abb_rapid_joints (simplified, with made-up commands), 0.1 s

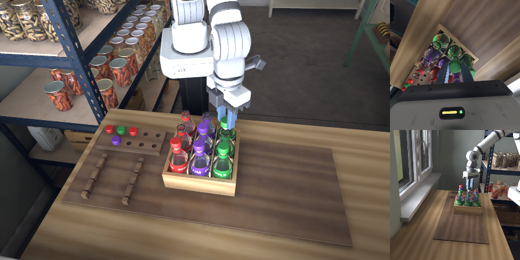R joints -9 28 102 0 50 67, 581 86 217, 0 0 -100, 84 54 0, 28. Torso joints 536. Camera 1067 11 702, -69 -1 -73, 4 100 -5
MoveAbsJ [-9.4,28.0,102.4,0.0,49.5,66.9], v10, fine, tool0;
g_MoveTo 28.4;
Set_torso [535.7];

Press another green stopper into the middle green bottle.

MoveAbsJ [-9.3,28.7,102.9,0.0,48.3,66.8], v40, fine, tool0;
g_MoveTo 0.0;
